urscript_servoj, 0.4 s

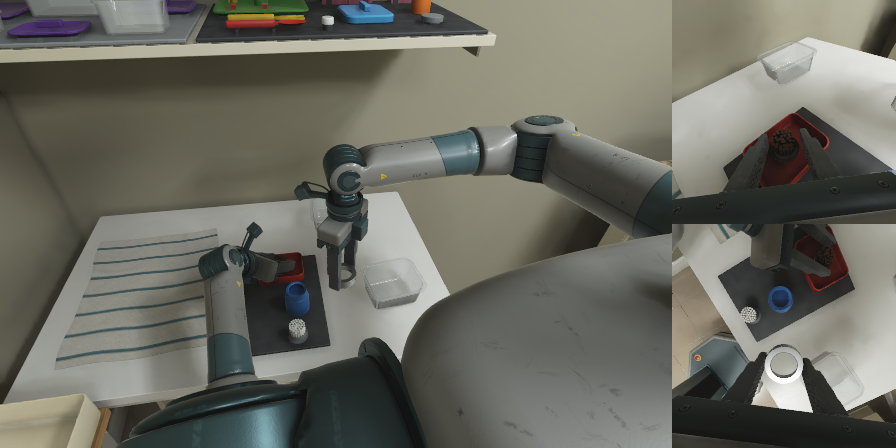R joints 80 10 -93 95 -100 86 -143, 555 47 163, 0 0 -100, 74 -67 0, 58. L joints 22 6 0 85 -141 68 -42, 745 164 45, 59 -50 -64, -65 -76 0, 52. Torso joints 764. Camera 10 206 762, 75 -20 -63, -25 -97 1
servoj([1.4010, 0.1813, -1.6290, 1.6572, -1.7453, 1.4982, -2.4883]) # right
rq_move(139) # right
servoj([0.3785, 0.1092, -0.0023, 1.4904, -2.4659, 1.1877, -0.7361]) # left
rq_move(151) # left
set_torso([0.764])

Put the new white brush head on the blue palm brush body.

rq_move(159) # right
servoj([0.3883, 0.1151, -0.0052, 1.5355, -2.4730, 1.2297, -0.6985]) # left
